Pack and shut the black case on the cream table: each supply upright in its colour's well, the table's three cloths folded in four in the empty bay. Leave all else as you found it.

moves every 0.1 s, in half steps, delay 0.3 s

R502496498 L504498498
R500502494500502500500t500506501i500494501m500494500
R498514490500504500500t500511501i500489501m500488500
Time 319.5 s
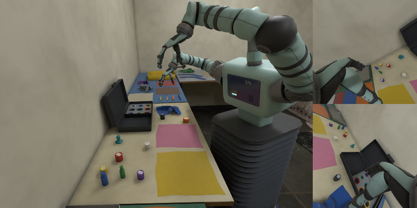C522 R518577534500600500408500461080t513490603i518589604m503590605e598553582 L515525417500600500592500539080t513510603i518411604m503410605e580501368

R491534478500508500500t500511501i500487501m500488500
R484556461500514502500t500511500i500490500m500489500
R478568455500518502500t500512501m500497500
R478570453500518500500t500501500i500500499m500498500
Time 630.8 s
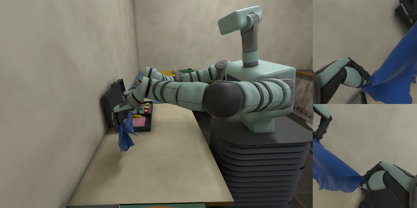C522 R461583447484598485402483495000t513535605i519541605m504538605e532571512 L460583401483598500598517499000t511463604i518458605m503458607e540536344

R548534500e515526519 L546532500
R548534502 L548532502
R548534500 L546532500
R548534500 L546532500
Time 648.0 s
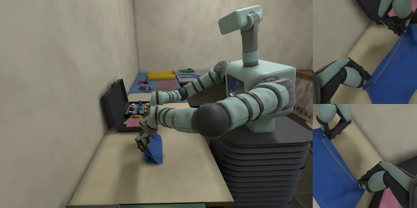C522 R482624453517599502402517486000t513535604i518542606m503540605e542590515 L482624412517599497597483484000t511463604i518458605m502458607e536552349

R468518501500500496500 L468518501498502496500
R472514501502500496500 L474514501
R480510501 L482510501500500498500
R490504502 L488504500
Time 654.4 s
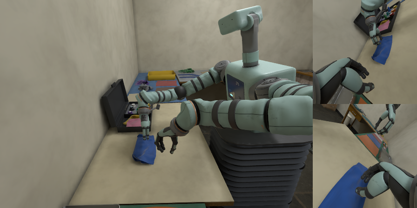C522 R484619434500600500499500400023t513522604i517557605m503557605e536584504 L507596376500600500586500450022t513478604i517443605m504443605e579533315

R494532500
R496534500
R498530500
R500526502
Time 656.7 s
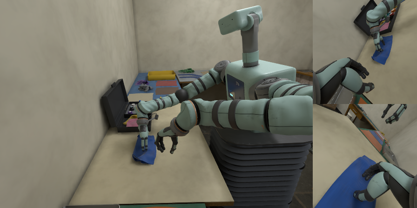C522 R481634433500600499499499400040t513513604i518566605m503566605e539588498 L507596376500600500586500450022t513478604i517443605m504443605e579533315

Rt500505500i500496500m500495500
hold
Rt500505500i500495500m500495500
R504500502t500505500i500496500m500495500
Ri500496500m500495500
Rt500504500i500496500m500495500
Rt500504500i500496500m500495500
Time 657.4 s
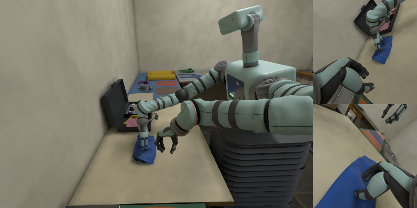C522 R481634433500600499498499400034t513515604i517563605m503562605e538588498 L507596376500600500586500450022t513478604i517443605m504443605e579533315

Rt500505500i500496500m500495500
Rt500505500i500496500m500495500
Rt500505500i500496500m500495500
Rt500505500i500496500m500495500
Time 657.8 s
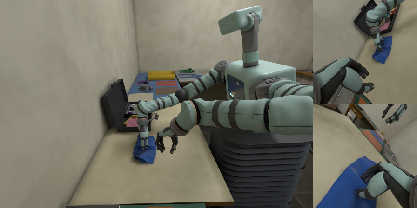C522 R481634433500600500499500400026t512518604i517558605m503556605e539588498 L507596376500600500586500450022t513478604i517443605m504443605e579533315

Rt500505500i500496500m500495500
Rt500506500i500496500m500495500
Rt500506500i500496500m500494500
Rt500506500i500496501m500494500
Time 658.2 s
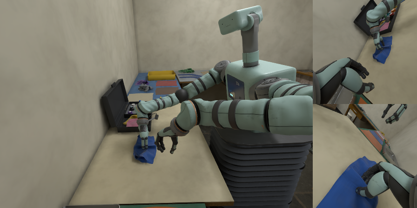C522 R481633433500600500499500400015t512523605i517552605m503549605e539588498 L507596376500600500586500450022t513478604i517443605m504443605e579533315

Rt501507499i500496500m500494499
Rt500508499i500495500m500495499
Rt500503499i500494499m500499499
Ri500494499
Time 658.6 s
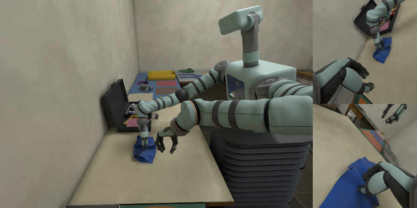C522 R481633433500600499499499400007t512527605i517548605m503544606e539588498 L507596376500600500586500450022t513478604i517443605m504443605e579533315

Ri500494498m501499499
R502500504t500511497m501496498
Rt502526489i499485493m501491495
Rt505539479i497477486m501486492
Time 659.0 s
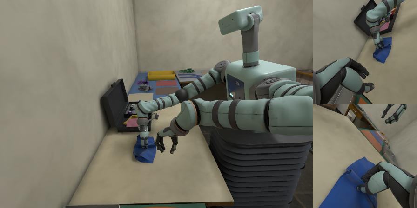C522 R481633433500600499499499400003t513528605i517544606m503543606e539588498 L507596376500600500586500450022t513478604i517443605m504443605e579533315

Rt506541474i498473483m501485491
hold
R504502500
Rm501485491
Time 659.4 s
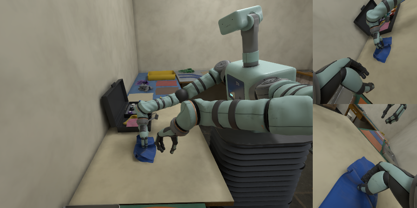C522 R481633433500600499499499400000t513530605i516543605m503542605e538588498 L507596376500600500586500450022t513478604i517443605m504443605e579533315

hold
R502502502i497473483
hold
hold
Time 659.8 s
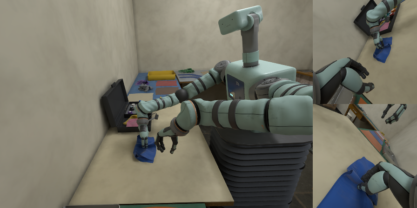C522 R481633433500600499498499400000t513531605i517543605m504542605e539588498 L507596376500600500586500450022t513478604i517443605m504443605e579533315

hold
R504496502
R504488502
R502472502
R502458502
R504454502
R504452502
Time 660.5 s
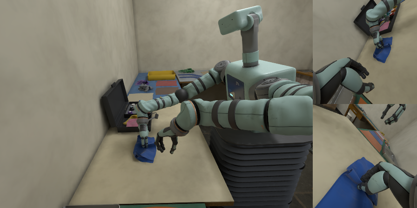C522 R481632433500600499498499400000t514531604i518543605m503541605e538587499 L507596376500600500586500450022t513478604i517443605m504443605e579533315

R504452502
R502452502
R502454502
R502454502
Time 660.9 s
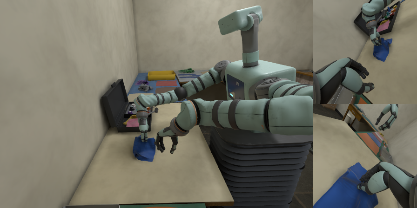C522 R482622433500600499498499400000t514531604i518543605m503541605e537585501 L507596376500600500586500450022t513478604i517443605m504443605e579533315

R502454504
R506454504
R510456510500508500500
R513460519500516500500
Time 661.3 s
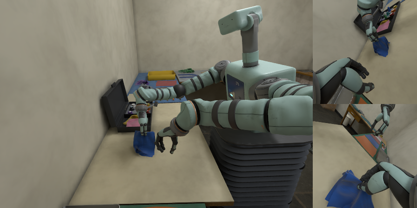C522 R481614433500600499498499400000t514531604i518543605m503541605e535581502 L507596376500600500586500450022t513478604i517443605m504443605e579533315

R515462525500520498500
R517466529500522498500
R517470527500522500500
R515474523500518500500
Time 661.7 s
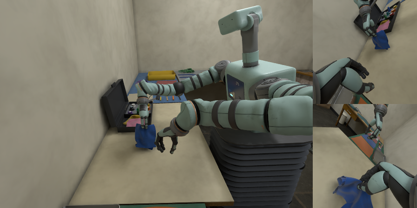C522 R483604435500600499490499400000t514531604i518543605m503541605e534578507 L507596376500600500586500450022t513478604i517443605m504443605e579533315

R511482516500512500500
R508488510500508500500
hold
hold
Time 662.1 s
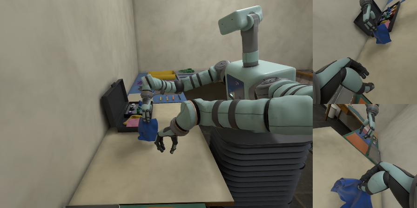C522 R486598440500600500477500403000t514531604i518543605m503541605e535578515 L507596376500600500586500450022t513478604i517443605m504443605e579533315

hold
hold
hold
hold
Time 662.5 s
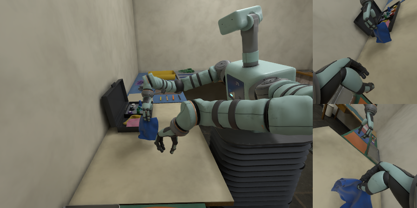C522 R487597441500600500473500404000t514531604i518543605m503541605e535577517 L507596376500600500586500450022t513478604i517443605m504443605e579533315

hold
hold
hold
R506496508500504500500
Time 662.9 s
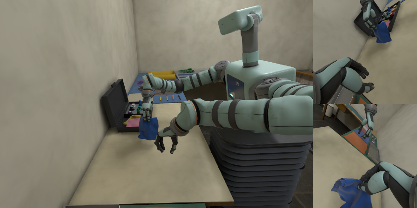C522 R487597441500600500473500404000t514531604i518543605m503541605e535577517 L507596376500600500586500450022t513478604i517443605m504443605e579533315

R511496516500510500500
R519496529500520500500
R526498541500528500500
R528498545500532500500
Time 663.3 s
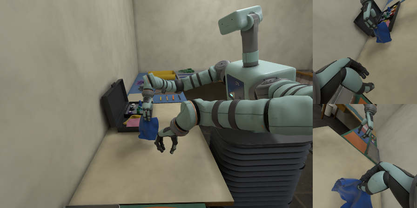C522 R487597441500600500472500404000t514531604i518543605m503541605e535577517 L507596376500600500586500450022t513478604i517443605m504443605e579533315

R528496545500532500500
R528496543500532498500
R528498545500532498500
R526498547500530500500
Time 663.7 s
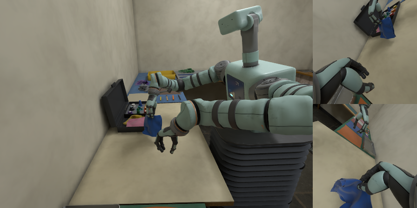C522 R492597450499600500452500412000t514531604i518543605m503541605e539579527 L507596376500600500586500450022t513478604i517443605m504443605e579533315

R522498551500530500500
R516502555500530498500
R514504559500530498500e528502539
R512504559500530500500
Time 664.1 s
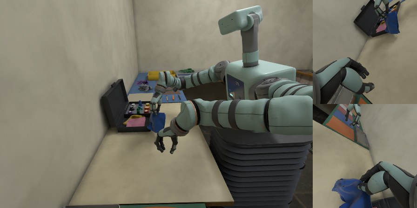C522 R498597460499600500432499427000t514531604i518543605m503541605e544579538 L507596376500600500586500450022t513478604i517443605m504443605e579533315

R512504559500530500500
R512504559502530498500
R512504559502530498500
R512504559500530500500
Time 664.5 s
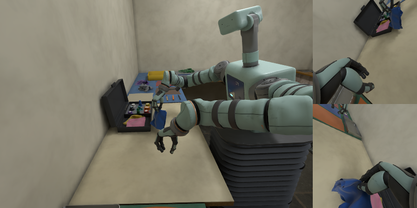C522 R500598473500600499417499444000t514531604i518543605m503541605e550579548 L507596376500600500586500450022t513478604i517443605m504443605e579533315

R512504557500530500500
R506504552500532500500
R498508548502532500500
R486514537502530500500e508508502
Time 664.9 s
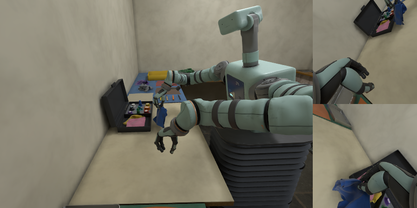C522 R503600486500600499406500465000t514531604i518543605m503541605e558576557 L507596376500600500586500450022t513478604i517443605m504443605e579533315

R475516529500530500500
R463516521500526498500
R455516516500520498500
R450512510500512498500
